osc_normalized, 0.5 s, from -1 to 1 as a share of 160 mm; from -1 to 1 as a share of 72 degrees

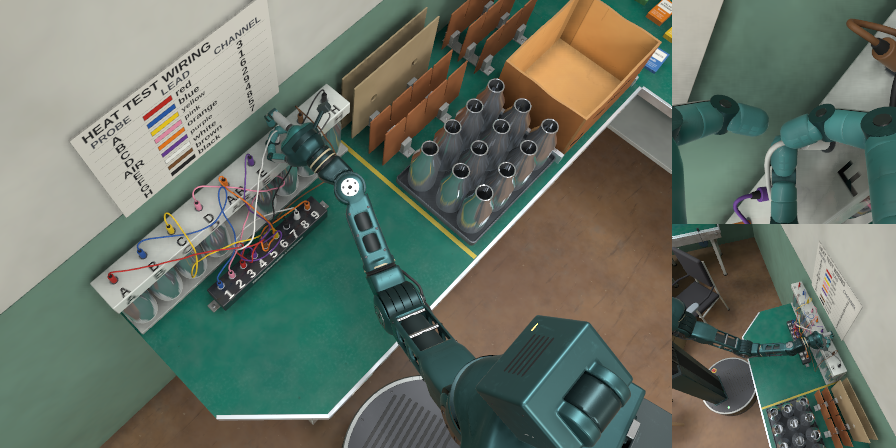R 724 -332 271, 88 -18 -44, -44 8 -90, 8, tips 0 -21 136, 6 4 132, -8 4 133. Base. Camera 204 224 1505, 21 -33 -92, -84 -54 1

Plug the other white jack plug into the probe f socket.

[-0.002, -0.001, 0.044, 0.000, 0.000, 0.000, 0.93, 0.000, 0.000, 0.000, 0.000, 0.000, 0.000, 0.000, 0.000, 0.000, 0.000, 0.000, 0.000]
